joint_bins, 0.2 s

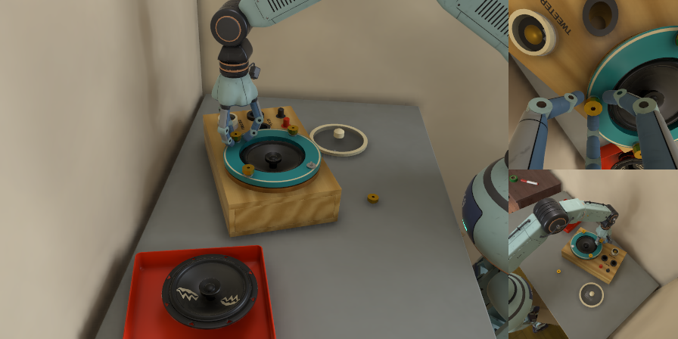R joints -4 46 71 0 60 -135, 617 44 132, -1 0 -100, -75 66 1, 31, tips 0 -23 147, 21 12 147, -20 12 147. Torso joints 318. Base. Camera 318 918 688, 23 -78 -58, -96 -28 1

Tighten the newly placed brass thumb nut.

128 128 128 128 128 128 41 128 133 128 124 126 128 132 125 128 128 128 128 128
